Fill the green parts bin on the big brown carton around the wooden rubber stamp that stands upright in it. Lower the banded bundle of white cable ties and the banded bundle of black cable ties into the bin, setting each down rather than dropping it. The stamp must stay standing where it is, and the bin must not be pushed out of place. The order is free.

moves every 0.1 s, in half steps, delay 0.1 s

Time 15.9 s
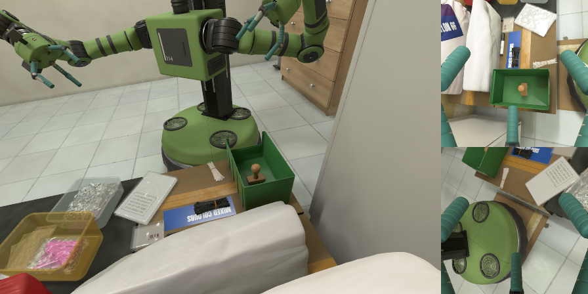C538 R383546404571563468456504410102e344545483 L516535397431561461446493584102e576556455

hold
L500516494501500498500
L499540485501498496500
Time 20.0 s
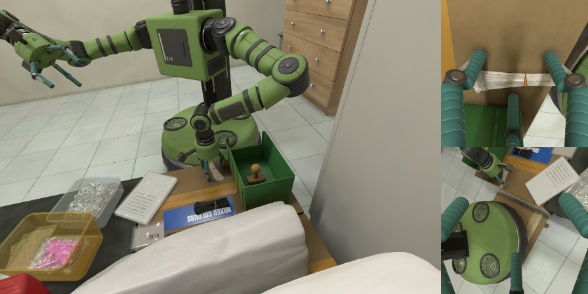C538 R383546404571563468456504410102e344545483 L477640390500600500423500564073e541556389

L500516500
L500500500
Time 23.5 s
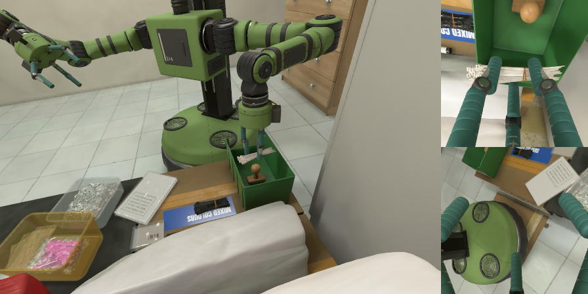C538 R383546404571563468456504410102e344545483 L516599364500600495569504572036e568538414

hold
hold
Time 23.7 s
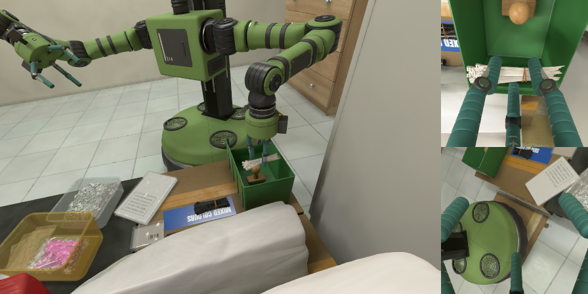C538 R383546404571563468456504410102e344545483 L519604363500600500573500568036e568539413

hold
hold
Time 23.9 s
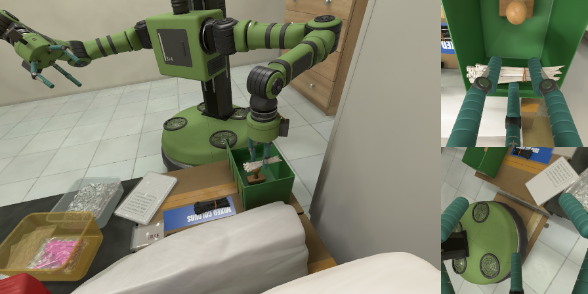C538 R383546404571563468456504410102e344545483 L520605363500600500574500567036e567539413

L498518499
L498540499
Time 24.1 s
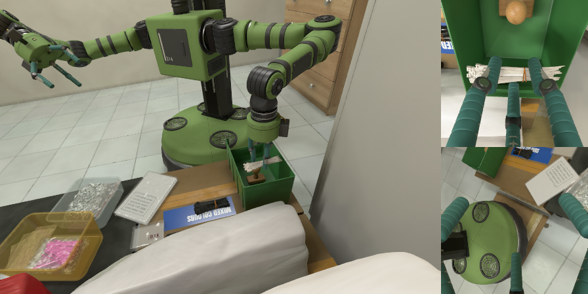C538 R383546404571563468456504410102e344545483 L520605363500600500574500567036e567539413

L498572499
L500598500
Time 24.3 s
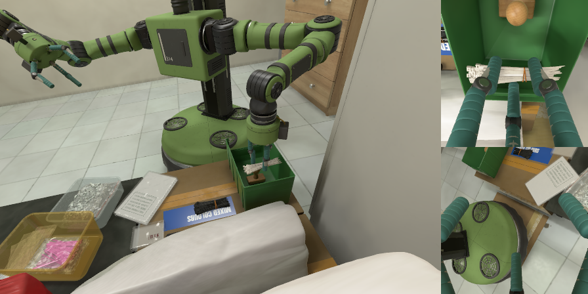C538 R383546404571563468456504410102e344545483 L519608363500600500574500567036e567539412

L500614500
L500620500
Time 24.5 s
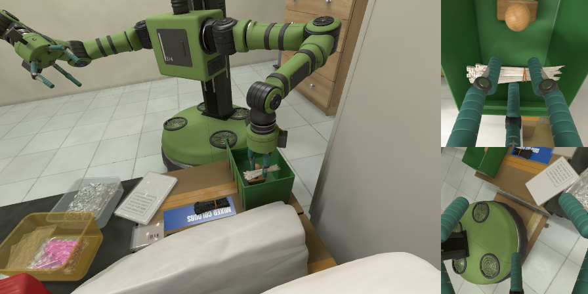C538 R383546404571563468456504410102e344545483 L519616363500600501574499567036e566539411

L500608500
L502592501
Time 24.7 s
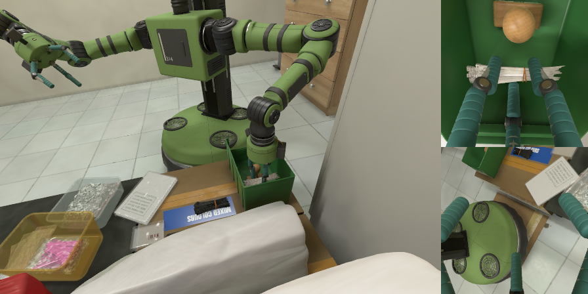C538 R383546404571563468456504410102e344545483 L519625363500600501574499567036e565540409

L501570503
L502552501
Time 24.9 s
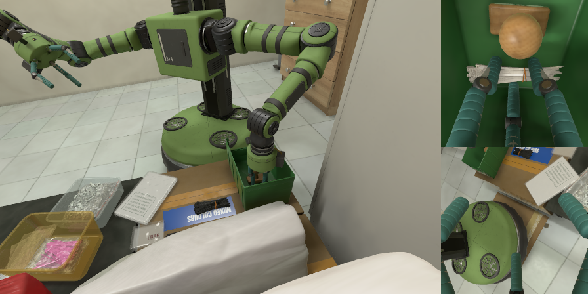C538 R383546404571563468456504410102e344545483 L519632363500600501574500567036e563542406

L500536500
L500524500
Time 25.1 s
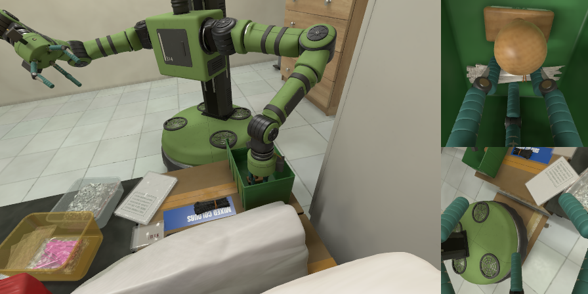C538 R383546404571563468456504410102e344545483 L519636363500600500574500567036e562543405

L500514500
hold
